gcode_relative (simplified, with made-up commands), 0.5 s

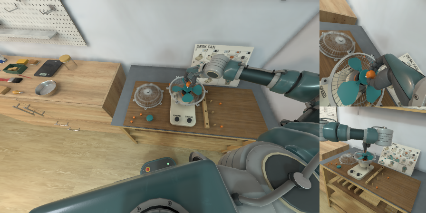R 502 -291 237, 0 -1 -100, 99 16 0, 21, tips 15 27 125, 24 63 125, 6 64 125, -10 43 56, -22 42 51. Base. Head -14 60. Camera 117 -21 724, 48 -11 -87, -23 -97 0

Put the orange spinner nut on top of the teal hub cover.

G91 G1 X-1.1 Y0.8 Z-10.9 A0.0 B0.0 C0.0 S6.3
